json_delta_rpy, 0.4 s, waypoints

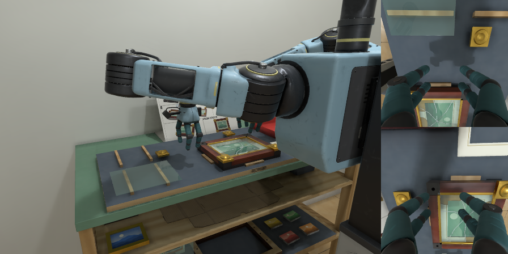R 478 -65 98, 2 0 -100, -100 -1 -2, 54, tips 19 -35 131, 19 35 131, -19 35 131, -19 -35 131. L 438 227 97, 1 0 -100, 100 0 1, 54, tips 19 35 131, 19 -35 131, -19 -35 131, -19 36 131. Base. Camera -309 548 416, 87 -38 -31, -41 -91 -2

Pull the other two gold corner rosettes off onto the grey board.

{"right": {"position": {"x": -139.4, "y": -18.0, "z": -5.0}, "rotation": {"roll": -0.1, "pitch": 0.9, "yaw": 0.0}, "thumb": {"thumb_x": 0.0, "thumb_y": -0.2, "thumb_z": 0.0}, "index": {"index_x": 0.0, "index_y": 0.3, "index_z": 0.0}, "middle": {"middle_x": 0.0, "middle_y": 0.3, "middle_z": 0.0}, "ring": {"ring_x": 0.0, "ring_y": -0.5, "ring_z": 0.4}}, "left": {"position": {"x": -100.3, "y": -88.2, "z": -4.3}, "rotation": {"roll": -0.3, "pitch": 0.6, "yaw": -0.1}, "thumb": {"thumb_x": 0.0, "thumb_y": 0.2, "thumb_z": 0.0}, "index": {"index_x": 0.0, "index_y": -0.3, "index_z": 0.0}, "middle": {"middle_x": 0.0, "middle_y": -0.4, "middle_z": 0.0}, "ring": {"ring_x": 0.0, "ring_y": 0.3, "ring_z": 0.0}}, "base": {"forward": -0.2, "left": 0.0, "turn_left": 0.0}}
